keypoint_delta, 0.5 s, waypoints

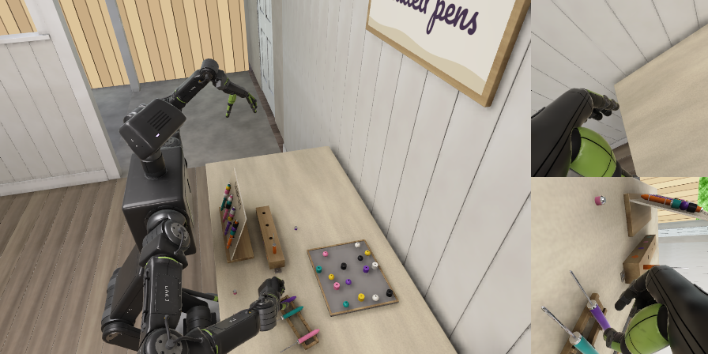R 9 989 633, 57 76 30, -47 0 88, 14, tips 15 26 124, 15 67 125, 7 43 74, -10 41 66, -21 39 59. L -133 687 1324, 0 100 0, -96 0 -30, 96, tips 15 12 123, 21 -106 124, 4 -106 125, -13 -107 122, -28 -104 102. Base. Camera 1035, -3 62 79, 100 5 0

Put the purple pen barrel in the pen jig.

R499525501503499495499499503t500499500i500501500m500500499r500500500l501500500 L500500500500500501501500499t500500500 B500500500
